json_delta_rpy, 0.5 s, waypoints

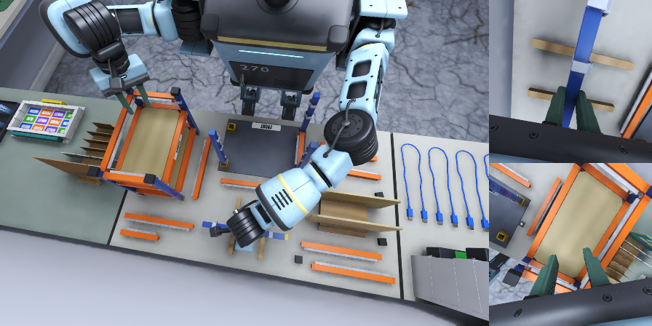R 346 -333 329, 20 0 -98, 71 -69 15, 38. L 607 10 88, -1 -1 -100, -100 -3 1, 17. Base. Camera 640 41 834, -33 -11 -94, -18 98 -5

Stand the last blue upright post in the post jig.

{"right": {"position": {"x": -4.9, "y": -2.6, "z": 0.9}, "rotation": {"roll": 0.1, "pitch": -0.3, "yaw": 0.0}}, "left": {"position": {"x": -3.7, "y": -2.3, "z": 3.0}, "rotation": {"roll": 0.1, "pitch": -0.3, "yaw": 0.0}, "grip": 0.00}, "base": {"forward": -108.1, "left": -45.9, "turn_left": 0.1}}
